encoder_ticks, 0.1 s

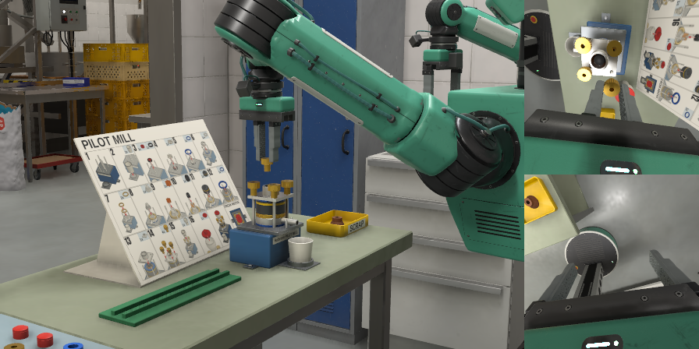R joints 123 60 -86 118 122 -110 65, 417 -284 304, -1 -1 -100, 0 -100 1, 110. L joints 140 45 -128 112 122 -80 146, 509 242 212, -1 -1 -100, 100 7 -1, 23. Torso joints 578. Camera -549 1366 440, 68 -71 -17, -72 -69 0
3451,2730,1070,3393,3434,794,2782,110,3642,2561,589,3318,3436,1140,3711,23,578

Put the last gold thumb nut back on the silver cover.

3450,2731,1069,3394,3433,794,2782,110,3627,2568,588,3331,3413,1152,3755,0,578
